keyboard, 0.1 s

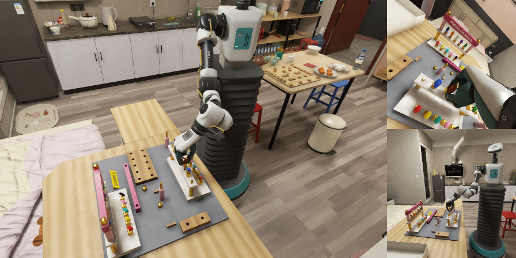R -6 653 618, -2 100 -2, -90 -3 -43, 3, tips 15 34 124, 16 60 126, 7 45 63, -10 42 56, -22 42 51. Base. Camera 801, 3 62 79, 100 -5 0

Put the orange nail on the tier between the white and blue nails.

> f1 x3
